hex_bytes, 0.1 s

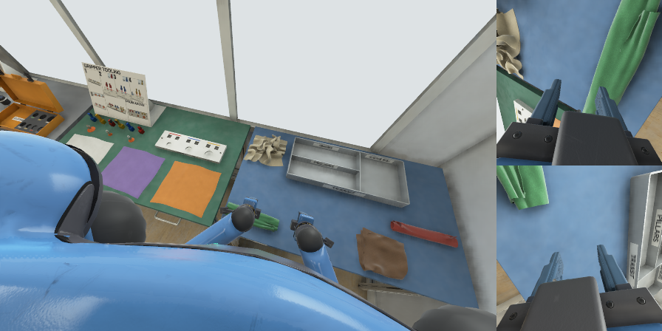R 216 790 201, 15 87 48, 25 -50 83, 54. L 15 789 264, 15 87 48, -25 50 -83, 54. Base. Camera 896, 0 86 51, 100 0 0

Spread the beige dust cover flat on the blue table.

8008008008008008006E48008008008008008006CB80781E800
